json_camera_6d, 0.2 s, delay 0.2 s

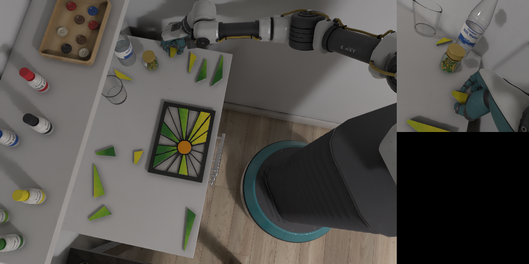R -94 -305 1133, -4 37 93, -98 -20 4, 16, tips 15 25 124, 15 69 126, 6 44 74, -10 40 66, -21 39 59. Base. Camera 1038, -1 -25 -97
{"arm": {"position": [-0.094, -0.305, 1.133], "rotation": [-0.200, 0.907, -0.371, -0.979, -0.199, 0.042], "gripper": 0.016, "thumb": [0.015, 0.025, 0.124], "index": [0.015, 0.069, 0.126], "middle": [0.006, 0.044, 0.074], "ring": [-0.010, 0.040, 0.066], "little": [-0.021, 0.039, 0.059]}, "base": [0.000, 0.000, 0.000]}

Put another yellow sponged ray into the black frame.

{"arm": {"position": [-0.094, -0.304, 1.134], "rotation": [-0.201, 0.907, -0.371, -0.979, -0.200, 0.041], "gripper": 0.008, "thumb": [0.015, 0.031, 0.124], "index": [0.015, 0.063, 0.126], "middle": [0.006, 0.044, 0.074], "ring": [-0.010, 0.040, 0.065], "little": [-0.021, 0.039, 0.059]}, "base": [0.000, 0.000, 0.000]}
